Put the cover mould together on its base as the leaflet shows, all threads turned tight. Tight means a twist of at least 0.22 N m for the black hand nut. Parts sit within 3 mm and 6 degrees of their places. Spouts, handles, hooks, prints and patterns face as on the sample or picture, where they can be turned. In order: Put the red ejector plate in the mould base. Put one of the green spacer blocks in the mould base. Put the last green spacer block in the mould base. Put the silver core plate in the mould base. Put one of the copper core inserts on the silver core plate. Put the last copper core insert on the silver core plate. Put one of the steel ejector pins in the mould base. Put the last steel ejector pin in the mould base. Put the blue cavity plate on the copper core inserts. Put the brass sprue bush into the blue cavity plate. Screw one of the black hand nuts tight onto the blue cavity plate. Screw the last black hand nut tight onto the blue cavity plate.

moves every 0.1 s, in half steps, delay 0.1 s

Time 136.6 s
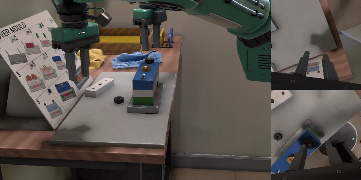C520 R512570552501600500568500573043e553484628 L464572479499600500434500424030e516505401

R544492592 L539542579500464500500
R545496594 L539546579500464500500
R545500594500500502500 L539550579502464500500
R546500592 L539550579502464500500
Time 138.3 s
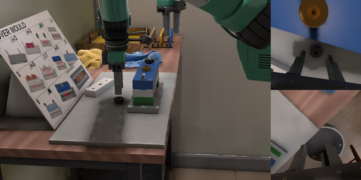C520 R531568594500600500568501573043e587486664 L485597522499600500498500400046e492490446

hold
R500500500
hold
hold
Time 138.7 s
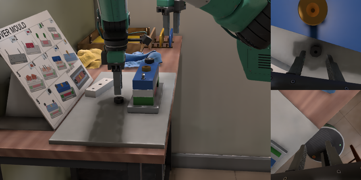C520 R531568594500600500568500573043e587486664 L484597522499600500498500400046e492490445

hold
L502516500
L502532500500500498500
L502536500
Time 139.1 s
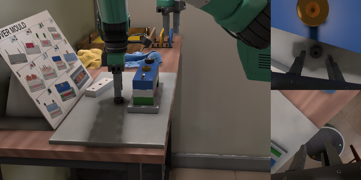C520 R531568594500600500568501573043e586486664 L484600522500600500498500400046e492490446

R502498498 L500532500
L502518500
hold
hold
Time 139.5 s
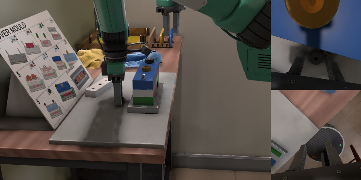C520 R531568594500600500568500573043e586486664 L484606522500600500498500400046e489493449

L502498498500500500460
L500498498500500500460
L500498500500500500469
hold
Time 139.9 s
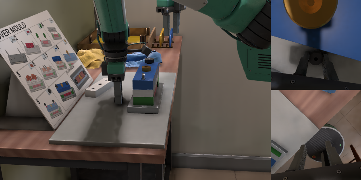C520 R531568594500600500568501573043e586486664 L484605522500600500498500400029e489493449

hold
L502492500
L502486500
L504480498
L504476498
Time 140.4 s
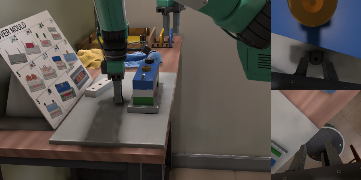C520 R531568594500600500568501573043e586486664 L484604522500600500498500400029e490493448

L502474500
L500478500
L502488500
L502494500
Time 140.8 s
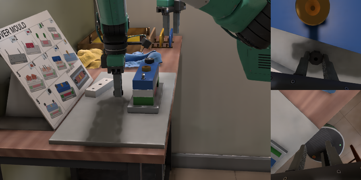C520 R531568594500600500568501573043e586486664 L484599522500600500498500400029e491491446

hold
hold
L504484496500496502500
L509464495500490502500
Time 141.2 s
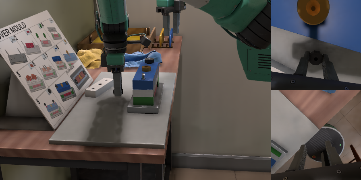C520 R531568594500600500568500573043e586486664 L484599522500600500499500400029e492490446

L515438490500476500500
L524420483500460500500e532484451
L533416474500442500500e535492440
L540422468500428500500e542480447
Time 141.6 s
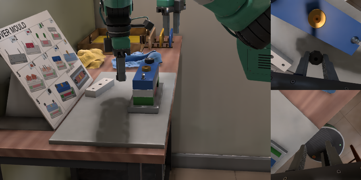C520 R531569594500600500568501573043e586486664 L488584519499600500522501403029e497486439

L544442465500420500500e545470461
L546468465498418500500e540472470
L542486467498422500500e533478478
L538496470498428500500e528482481
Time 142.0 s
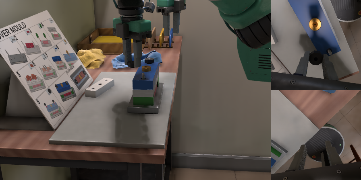C520 R531568594500600500568501573043e587486664 L497574512499600500574501433029e507480429

L531500475500442500500
L524502483500458500500
L515508490500476500500
L506514497500490500500
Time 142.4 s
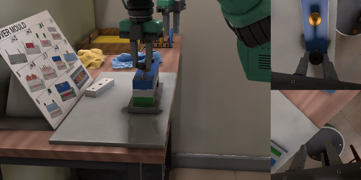C520 R531568594500600500568500573043e587486664 L503574507500600500594500466029e513477425

L504510500500496500500
L502502500
hold
hold
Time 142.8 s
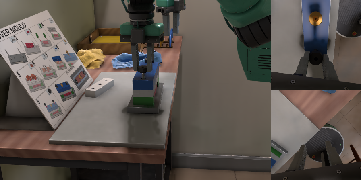C520 R531568594500600500568500573043e586486664 L503576507500600500595500469029e513477425

hold
L502500500
L502508502
L502518500
L502520500
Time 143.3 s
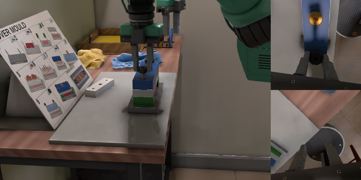C520 R531568594500600500568500573043e587486664 L503577507500600500595500469029e512477426

L502518500
L502510500
hold
hold
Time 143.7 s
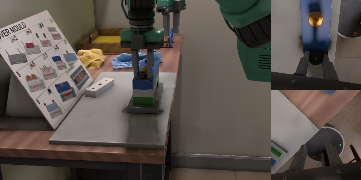C520 R531568594500600500568501573043e586486664 L503581507500600500595500469029e510478427

hold
L502504498500546500500
L502504498500590500500
L502504500500606500500e480534486
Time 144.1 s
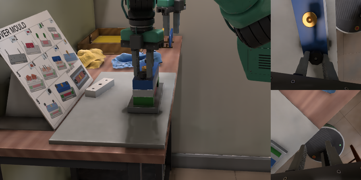C520 R531568594500600500568501573043e586486664 L503581507500600500585500448029e510479427

R502498500 L502504500500610500500
L502502500500608500500
L502502500500610500500
L502502500500610500500e485532488
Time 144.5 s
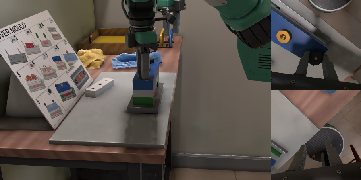C520 R531568594500600500568501573043e587486664 L503581507500600500520500402029e507485423

L502502500500608498500
L502502500500610498500
L502502500500610498500
L502502500500610498500e489526495
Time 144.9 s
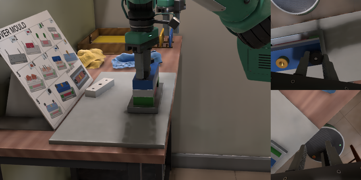C520 R531568594500600500568501573043e587486664 L503581507500600500442500419029e505490421

L502502502500608498500
L502502502500610498500
L502502502500608498500e490522497
L502502502500608498500
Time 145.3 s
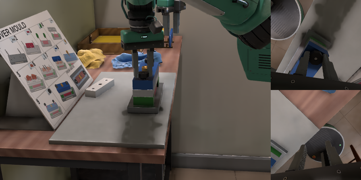C520 R531568594500600500568500573043e587486664 L503581507500600500401500487029e504494419

L504502500500610498500
L504502500500610498500e490520501
L504502500498610498500
L504502500498610498500
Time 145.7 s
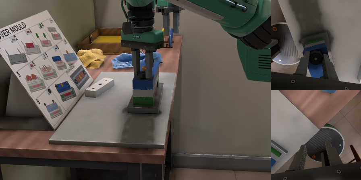C520 R531568594500600500568501573043e587486664 L503581507500600500423500563029e503499418

L504502500498608498500e492516501
L504502500498608498500
L504502500498608498500
L504502500498610498500e490512503
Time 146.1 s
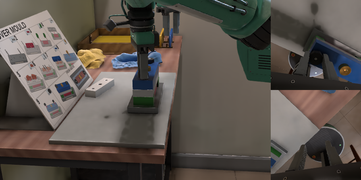C520 R531568594500600500568500573043e587486664 L503581507500600500494500600029e502502417

L504502500498610498500
L504502500498608500500e497492508
L504500500498608500500
L504500500498610500500
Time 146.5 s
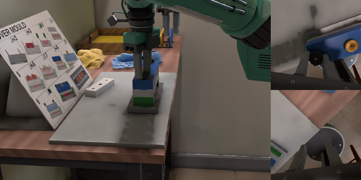C520 R531568594500600500568500573043e586486664 L503581507500600500569500573029e501502417

L502500500498602500500
L502500500498564500500
hold
L502500498498504500500
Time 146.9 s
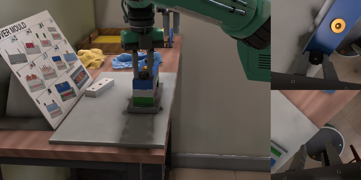C520 R531568594500600500568500573043e587486664 L503581507500600500597500523029e501503417

hold
hold
L502500500498500500511
hold
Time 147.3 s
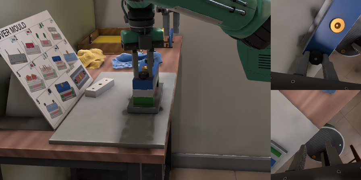C520 R531568594500600500568501573043e587486664 L503581507500600500598500522029e501503417

hold
hold
L502498498500494500500
L502498498500458502500
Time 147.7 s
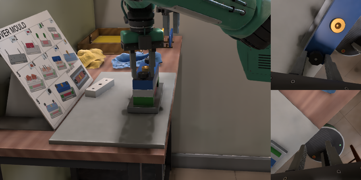C520 R531568594500600500568500573043e587486664 L503581507500600500597500523040e501503417

L504498500500418502500e499492506
L504498500500400500500
L502498500500396500500
L502498500500396502500e501488506
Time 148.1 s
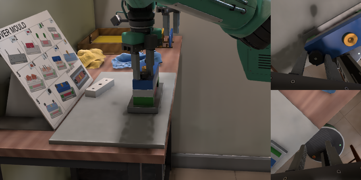C520 R531568594500600500568500573043e587486664 L503581507500600500567500574040e502501418

L502500500500396500500
L502498500500396500500
L502498500498398500500e499490508
L504498500498398500500
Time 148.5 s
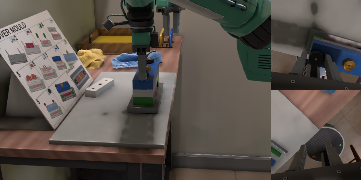C520 R531568594500600500568500573043e587486664 L503581507500600500495500600040e503498418

L502498500500398502500
L502498500500396502500
L504498500500398500500e503486506
L502498500500398500500
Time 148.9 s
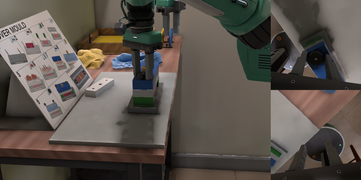C520 R531568594500600500568500573043e587486664 L503581507501600500426500567040e504495420

L502500500500396500500e503486508
L502498500500398502500
L504498500498398500500
L504498500498396500500e503482510
